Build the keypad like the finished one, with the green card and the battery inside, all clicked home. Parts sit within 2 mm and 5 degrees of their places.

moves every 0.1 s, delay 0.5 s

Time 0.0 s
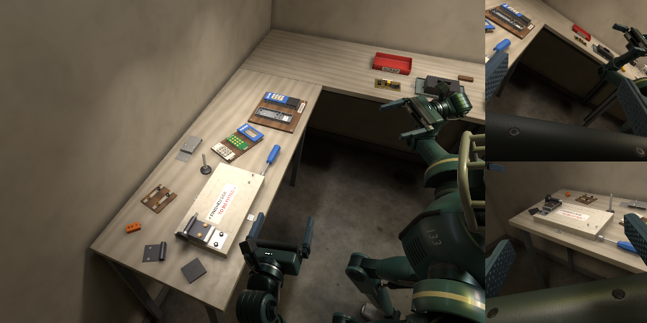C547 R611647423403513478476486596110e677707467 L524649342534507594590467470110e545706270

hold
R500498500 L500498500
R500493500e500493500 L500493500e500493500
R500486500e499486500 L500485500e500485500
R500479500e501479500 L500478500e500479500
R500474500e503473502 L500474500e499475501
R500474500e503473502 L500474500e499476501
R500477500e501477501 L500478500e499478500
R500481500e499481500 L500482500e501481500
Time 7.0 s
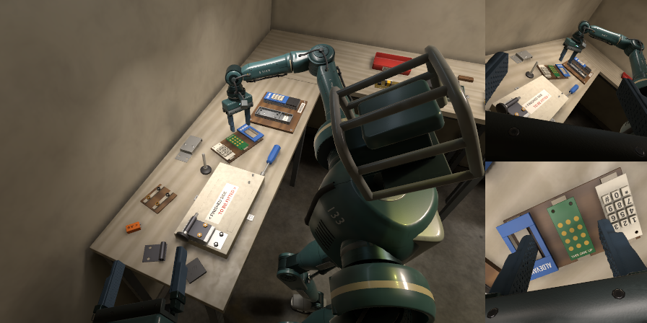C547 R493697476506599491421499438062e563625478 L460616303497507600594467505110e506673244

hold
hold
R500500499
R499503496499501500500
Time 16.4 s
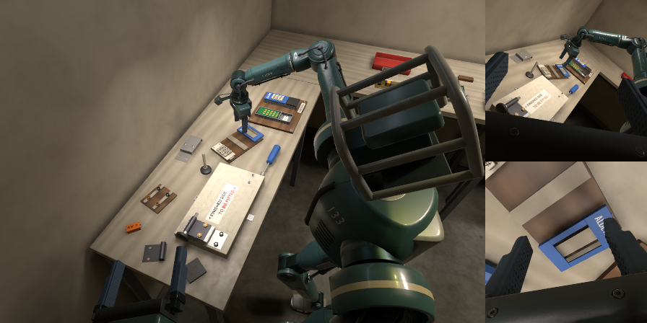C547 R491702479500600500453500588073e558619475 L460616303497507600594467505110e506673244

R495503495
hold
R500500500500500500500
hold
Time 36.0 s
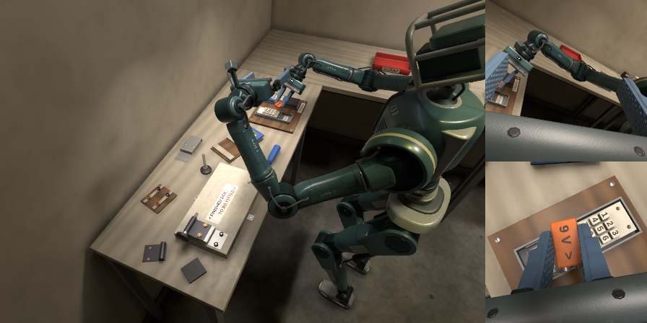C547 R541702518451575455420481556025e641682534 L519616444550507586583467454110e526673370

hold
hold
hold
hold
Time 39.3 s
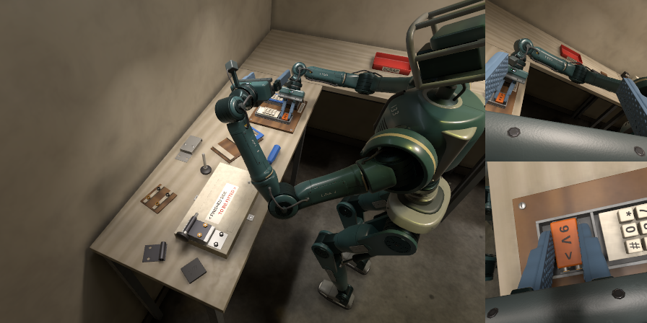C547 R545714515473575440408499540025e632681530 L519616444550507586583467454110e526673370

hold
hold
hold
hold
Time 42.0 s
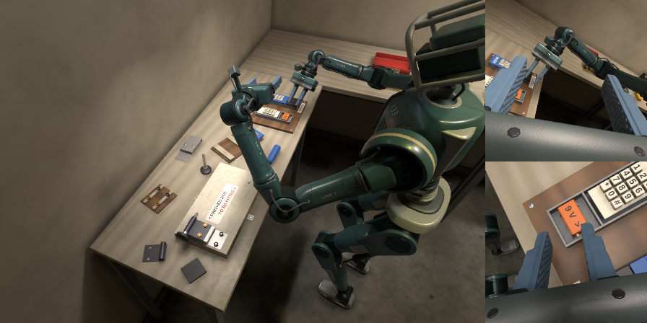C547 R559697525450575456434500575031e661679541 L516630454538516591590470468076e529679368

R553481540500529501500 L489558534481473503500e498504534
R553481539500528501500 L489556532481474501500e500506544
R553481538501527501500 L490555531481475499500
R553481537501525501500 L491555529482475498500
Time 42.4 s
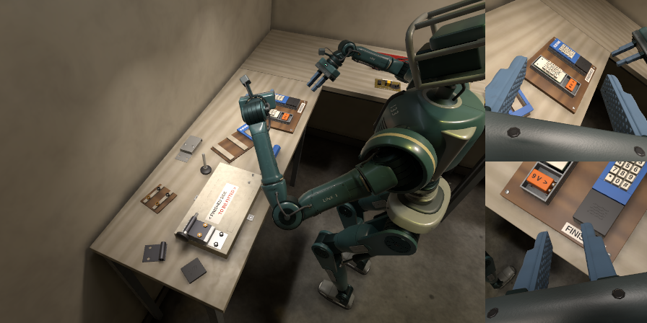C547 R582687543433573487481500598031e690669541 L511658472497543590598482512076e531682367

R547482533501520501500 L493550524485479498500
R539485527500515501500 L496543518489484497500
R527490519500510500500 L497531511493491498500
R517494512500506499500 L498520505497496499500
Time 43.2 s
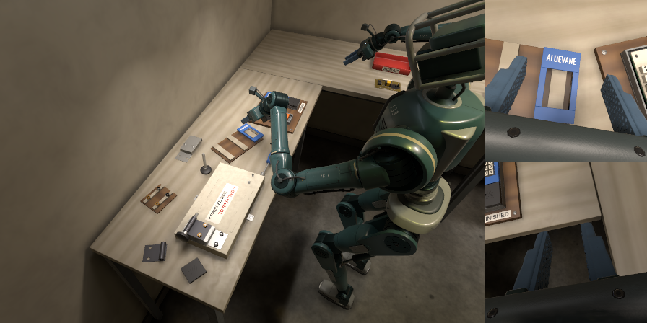C547 R620673569436571530543501590031e722622521 L505699494456576548573499569076e535686399

hold
L499505500
L498510500
L498519499
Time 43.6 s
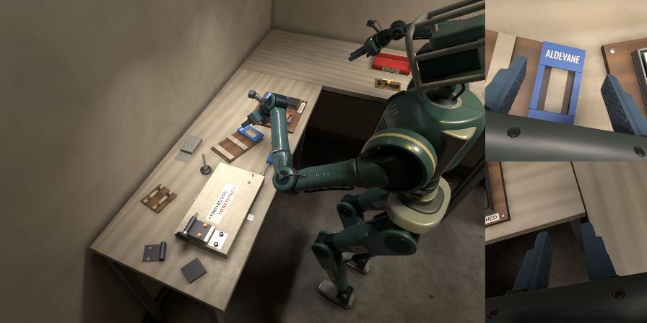C547 R623672571438571532547501588031e723621520 L504703495455577546572500570076e535687399

L498525499
L499525500501500500500
L500521500
L500514500
L499509500
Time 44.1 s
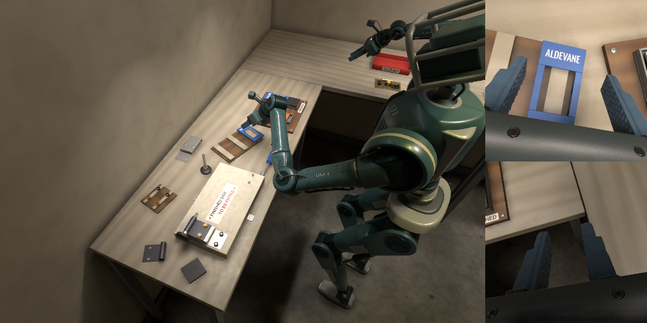C547 R623672571438571532546500589031e723621519 L504706495455577546572500570076e536688398

L500504500
hold
L500500500
L500500500500500500475
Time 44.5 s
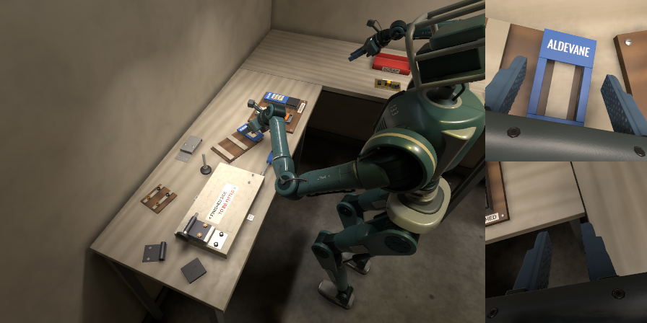C547 R623672571438572532546500589031e723621519 L504716495455576547572499570076e538692397

hold
hold
hold
hold
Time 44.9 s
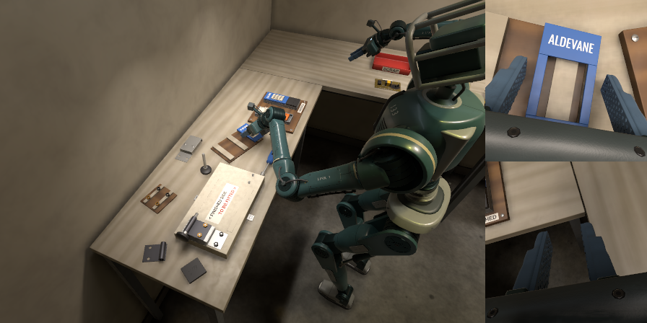C547 R623672571438572532546500589031e723621520 L504717495455576547572499570076e538692396

hold
hold
L500500500500500500490
hold
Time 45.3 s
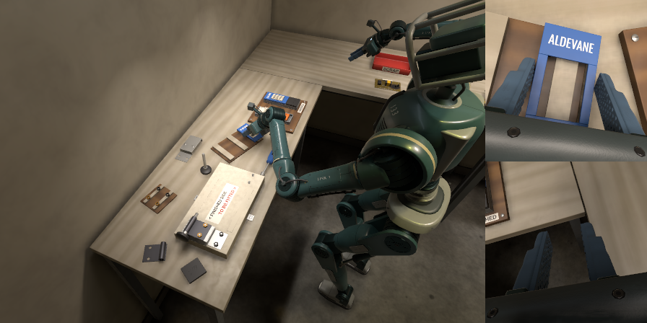C547 R623672571438572532546500589031e723621520 L504717495455576547572499570059e538692396

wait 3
L500494500
L501486501500499500500
L505475508500495501500e494485514
L511469518499491501500e491473525
L519471531499488500500e493463541
L526480541499485500500e502459553
L530489546500484500500e512459558
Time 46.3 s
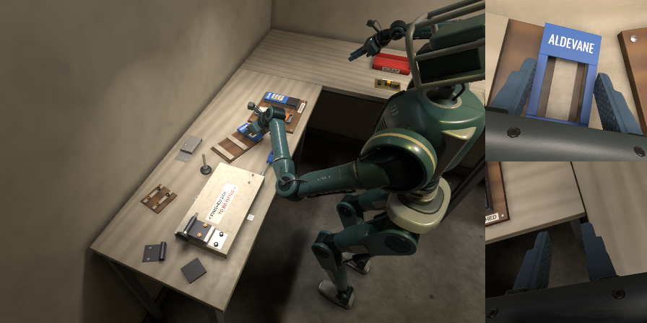C547 R623672571438572532546500589031e723621520 L504714495455576547571499570059e537691397

L530496546500485500500e522462557
L525502539500488501500e527470549
Re501503500 L520506531500491501500e528478539
L513509519500494500500e521488525
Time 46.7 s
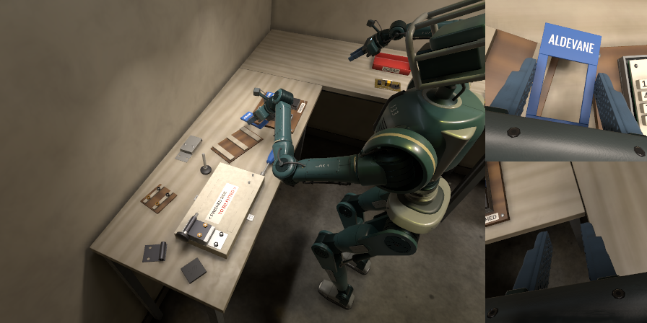C547 R623672571438572532546500589031e723621520 L511704506448576538559500581059e536677413

L507508510500497499500e513495515
L502505504e505498505
hold
hold
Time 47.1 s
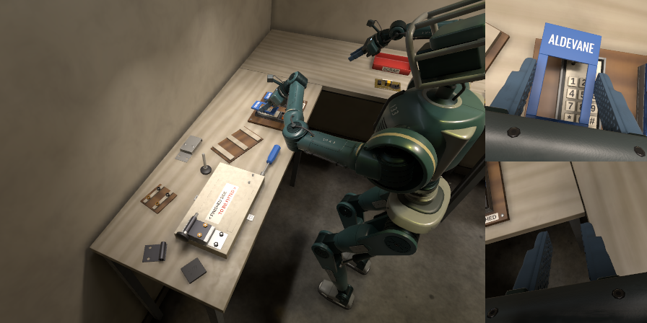C547 R623672571438572532546500589031e723621520 L522704523441576527543501590059e546664434

hold
L501501499
L502502500501499500500
L502504500e499497499
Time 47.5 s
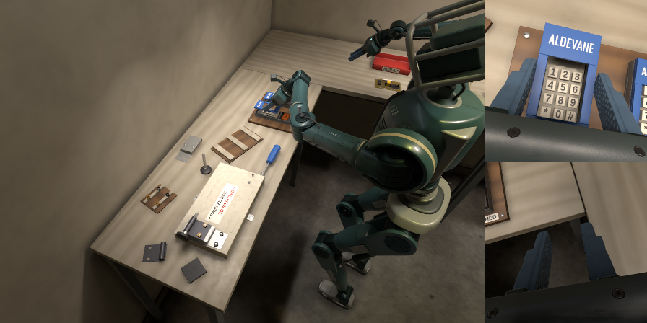C547 R623672571438572532546500589031e723621520 L524706526441577525540501591059e550663437

L501505500501500499500e497495499
L500505500501500499500e497496497
L501505500501500499500e499502498
L501505500e500503498
L500506500
L500506500
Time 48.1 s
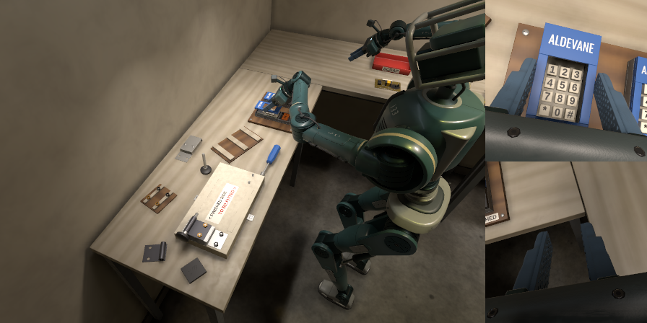C547 R623672571438572532546500589031e723622520 L524708526441576526540500592059e549662437

L501506500
L501505500
L500505500
L500505500501500500500
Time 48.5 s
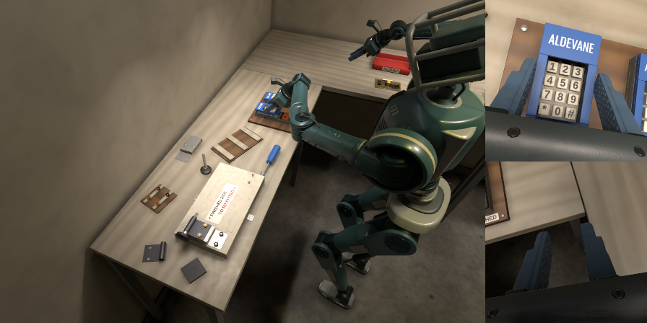C547 R623672571438571532546500589031e723622520 L525710526442577527540499592059e549663437

L500506500
L499506500
L500508500
L500510500
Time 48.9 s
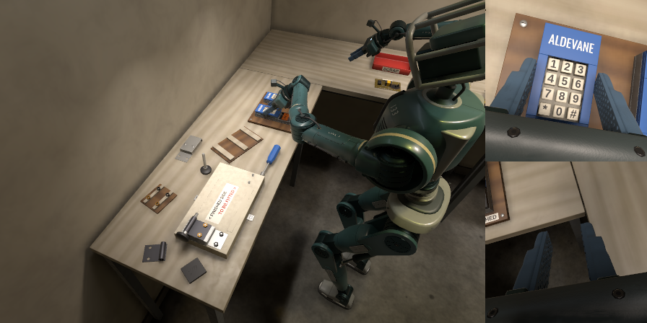C547 R623672571438572532546500589031e723622520 L525712526442577526540499592059e549664437

L500513500
L500515500
R499501501500500500500 L500518500
L500520500
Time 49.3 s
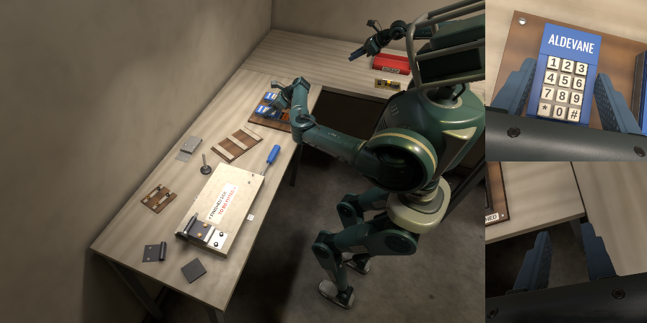C547 R623672571438571532546500589031e723622520 L525713526441576527540498592059e550664437

L500522500
L500524500
R498502502 L498503502500500500500
L499503501499500497500
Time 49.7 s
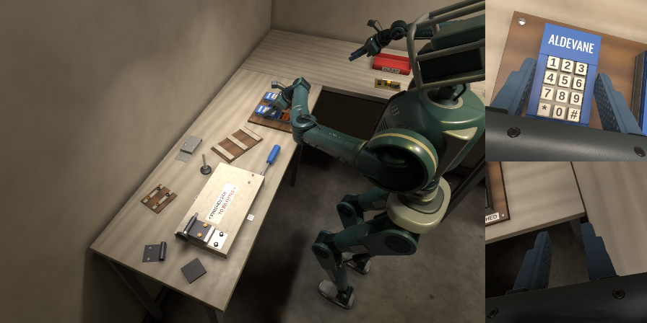C547 R623672571438571532546500589031e723621520 L525713526440575528540498592059e550665437

hold
hold
hold
hold
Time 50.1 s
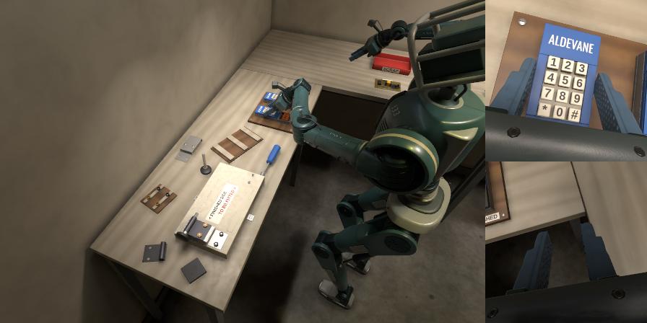C547 R624672570438571533546500589031e723621519 L525713526439574528540498592059e550665437

L500501500499500498500
L500499500
L500498500
hold
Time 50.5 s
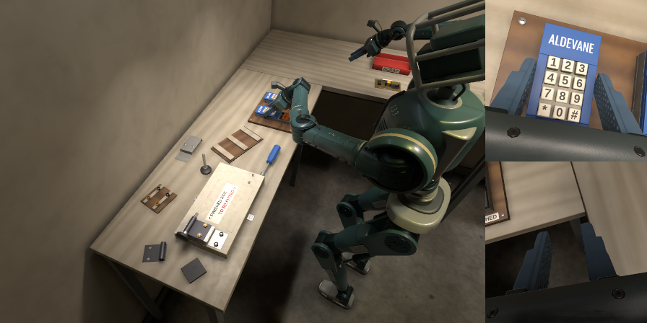C547 R623672571438571532546500589031e723622519 L525713526440576527540498592059e550664437

hold
L500498500500500500511
hold
hold
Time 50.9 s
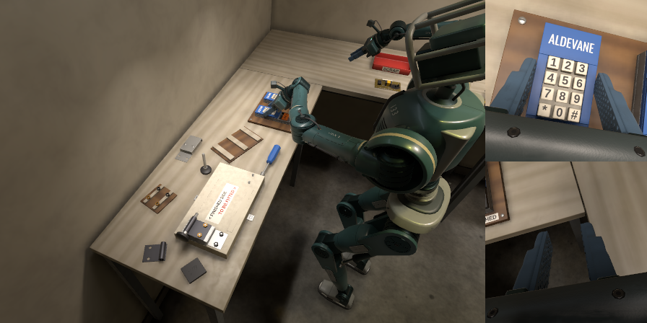C547 R623672571438571532546500589031e723621519 L525713526442577527540498592059e550664437

hold
hold
hold
L500493500
L499485497500501500500
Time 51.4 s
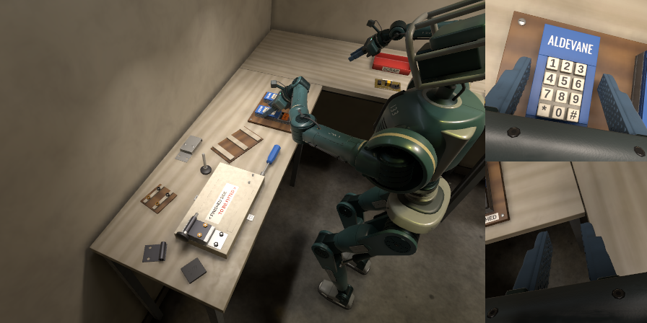C547 R623672571438571532546500589031e723621519 L525713526442577527540498592070e550664437

L495477485500503500500
L489474470500505501506
L482474454501506501500
L479477444500506501500
L478480438500506500500
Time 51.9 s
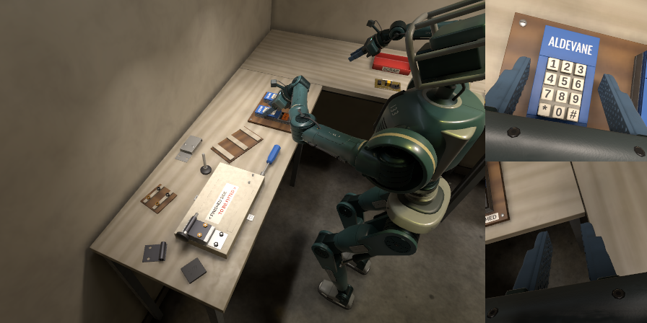C547 R623672571438571532546500589031e723621519 L525710526442577527540498592070e548663436

L478483438500506500500
L477485437500505501500
L477487437500505501500
L477488436500505501500
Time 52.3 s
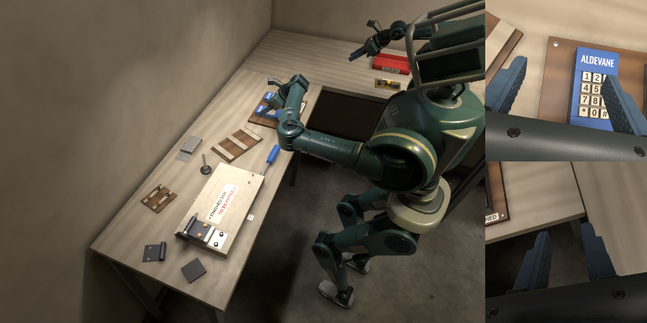C547 R623672571438571532546500589031e723621519 L518699508443575532547498588076e532659418

L477490435499505500500
L476491435500505500500
L477492436500505500500e514489427
L477493436500504500500e521488429
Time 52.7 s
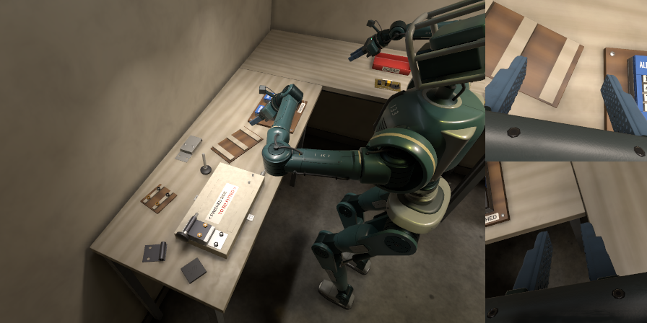C547 R623672571438571532546500589031e723621519 L509692482445574537554498584076e522657389

L477494437500504501500e527490435
L477496436500504501500e533490438
L477497436500505500500
L477498436500505500500
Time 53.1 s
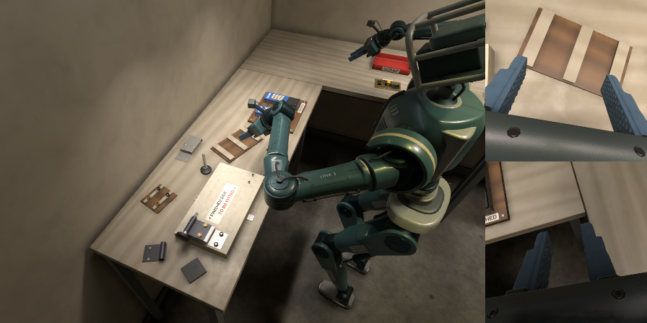C547 R623672571438571532546500589031e723621519 L499688455447574541560499580076e524654358

L477499436500504500500
L477500436500504501500
L477502436501505501500
L477505436501505501500
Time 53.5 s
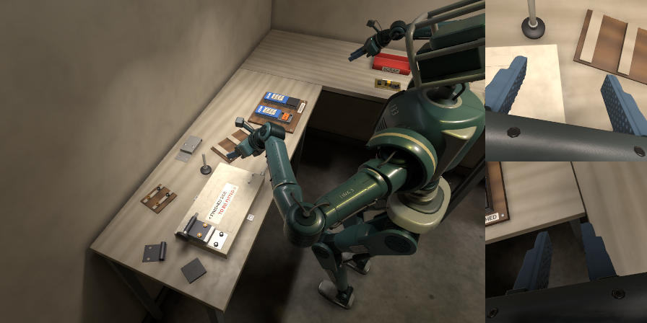C547 R623672571438571532546500589031e723621520 L489686428449573545566499576076e538649331

L477507436500505500500e524496484
L478509437500505500500e516501490
L478511438500505501500
L479516439500505501500
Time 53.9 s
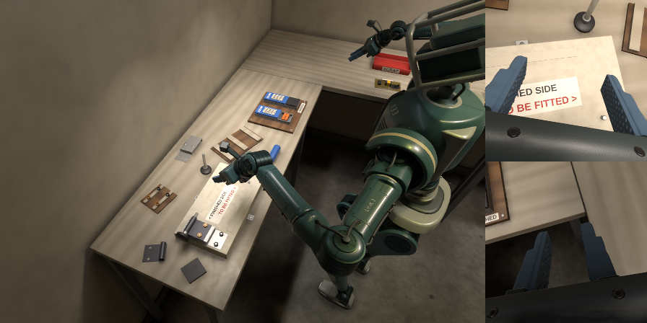C547 R623672571438571532546500589031e723621520 L479686401451572549570499571076e553645316

L479521440500505501500
L480526444501505501500
L481530449501504501500
L485532460500503501500
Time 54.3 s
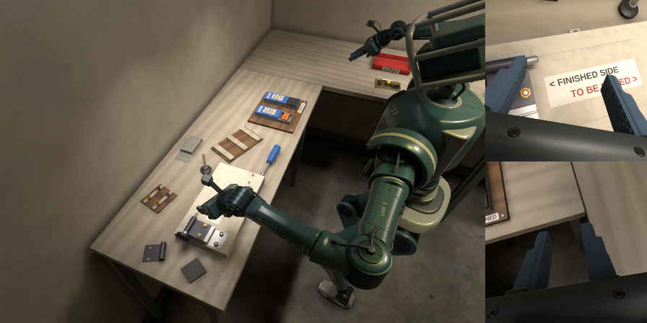C547 R623672571438571532546500589031e723621520 L470689374454572552575499567076e561644311

L489530471499503501500
L494523482
L497515490
L499507496
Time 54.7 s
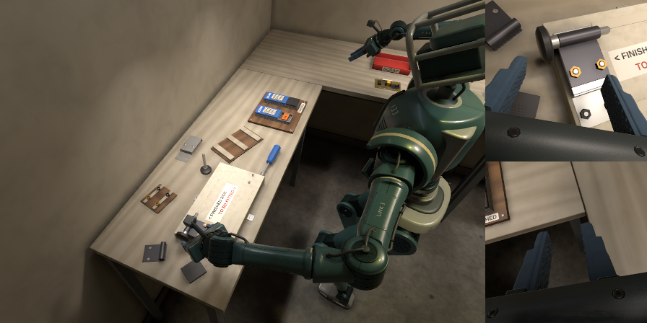C547 R623672571438571532546500589031e723621520 L461700350457571556579499562076e558646313

L499503499
hold
hold
L501503499
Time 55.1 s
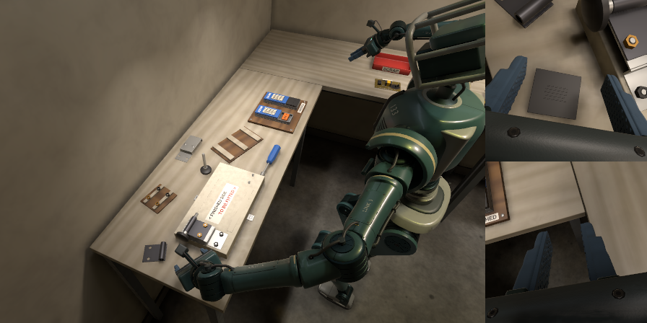C547 R623672571438571532546500589031e723621520 L458710341458571557580500559076e552648318

L502507499500499500500
L502514499
L501518499
L500517499
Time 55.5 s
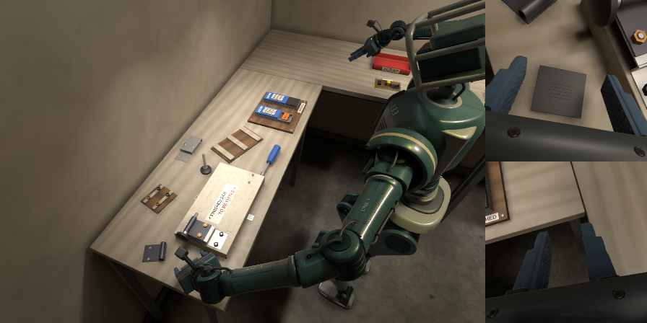C547 R623672571438571532546500589031e723621520 L458711341458571557580500560076e551648318

L500514499
L500510500
L500506500
L500502500
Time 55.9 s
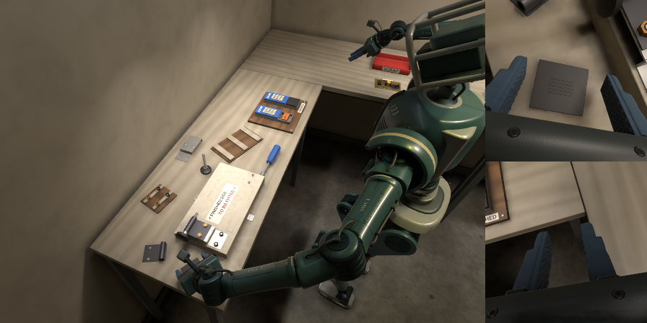C547 R623672571438571532546500589031e723621520 L458717341458571556580500560076e550648319

hold
L500500500500500500475
hold
hold
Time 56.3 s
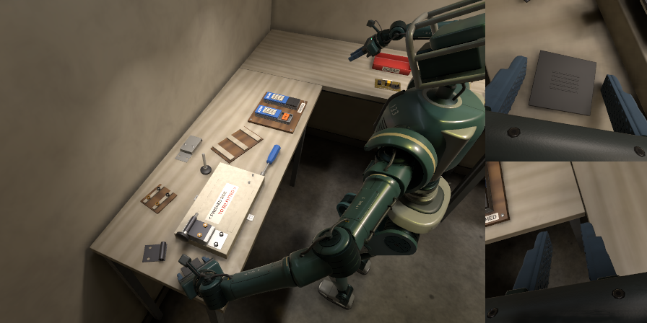C547 R623672571438571532546500589031e723621520 L458720341458571556580500560076e549649320

hold
hold
hold
hold
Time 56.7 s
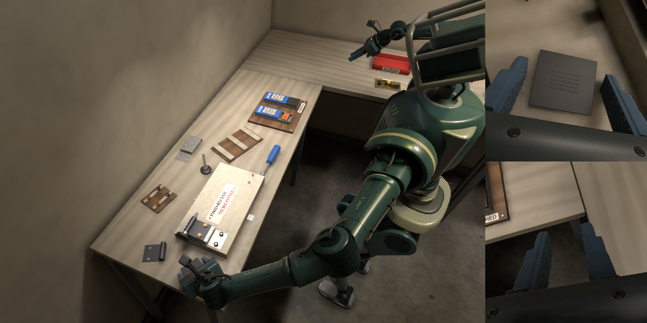C547 R623672571438571532546500589031e723621520 L458720341458571556580500560061e549649320

hold
L500494500
L500485500
L501471500
L502459502
L504450510501498500500e521495484
L508448520501496500500e525495484
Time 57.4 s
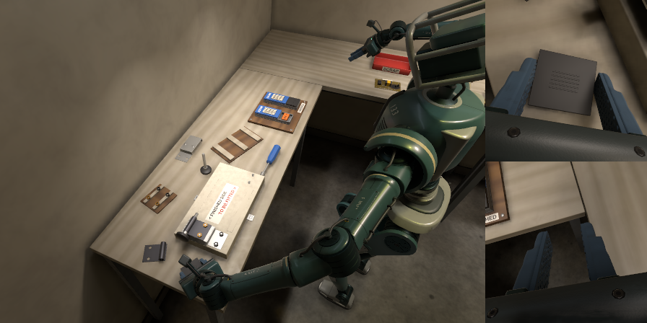C547 R623672571438571532546500589031e723621520 L458720341458571556580500560059e549649320

L514457533500495500500e525496485
L520470545500494500500
L523483553500494500500
L525490556500494499500
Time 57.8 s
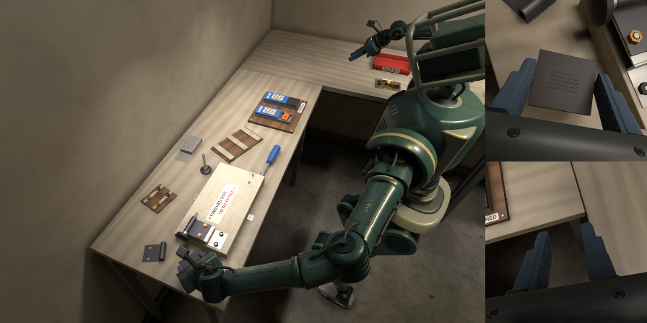C547 R623672571438571532546500589031e723621520 L459704342457571556579500561059e555647315

L526495557500495499500
L527499557501495500500
L527502557501495500500e492499504
L526503556501495499500e486503507
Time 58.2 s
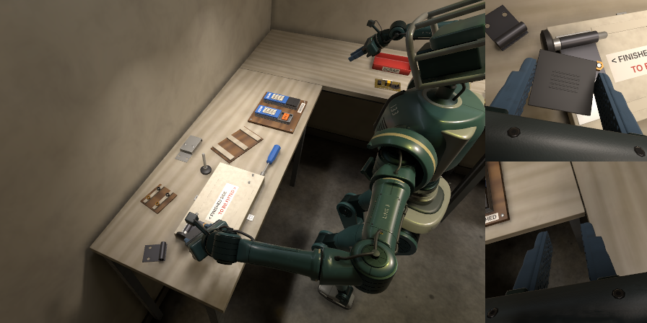C547 R623672571438571532546500589031e723621520 L467690359452570552574501568059e565644310

L525503556500495499500e479507510
L526505556500496500500
L526505556501496500500
L527507555501495500500
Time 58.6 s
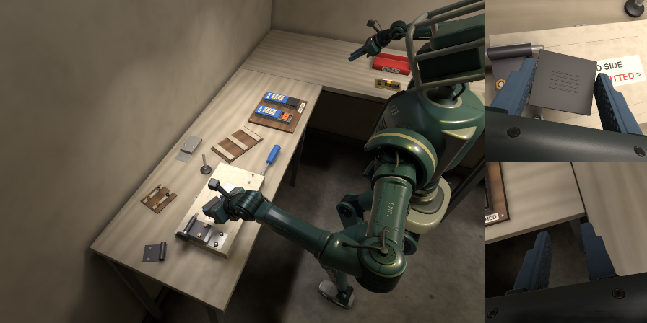C547 R623672571438571532546500589031e723621520 L478689383448570549569500573059e564641310

L526507555500495500500
L526507556500496500500
L526507556500496500500
L527508555500495500500
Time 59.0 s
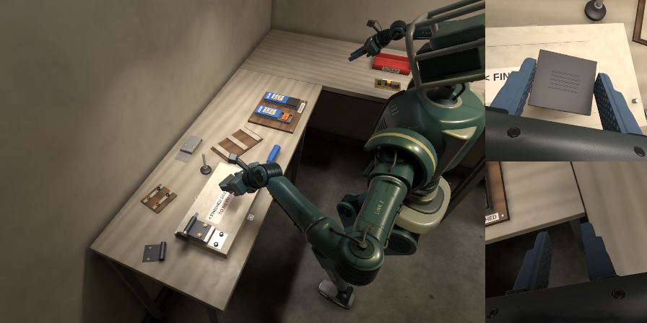C547 R623672571438571532546500589031e723621520 L489691407446571546564499576059e554645316

L527508555500496500500e465518562
L527508556501496500500e471517567
L527508556501496500500e478517570
L528510556500496500500e485517572
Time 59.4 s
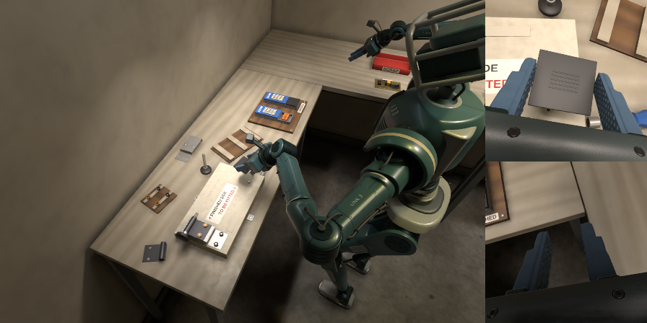C547 R623672571438571532546500589031e723621520 L501694431443571543560499580059e537652333

L528510555500496500500
L528509556500496500500
L528509555500497500500
L529509555500497500500e513506568
